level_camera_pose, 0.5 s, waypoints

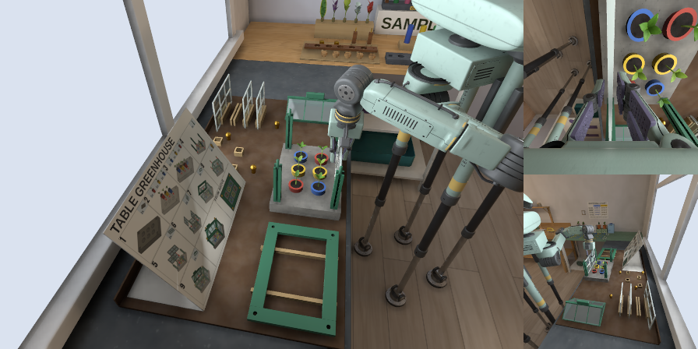R 210 618 727, 3 98 17, -98 0 19, 20. Base. Camera 750, -2 69 72, 100 2 0
R552654432503598517402500519020 B500500500

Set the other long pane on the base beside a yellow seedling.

R550632432
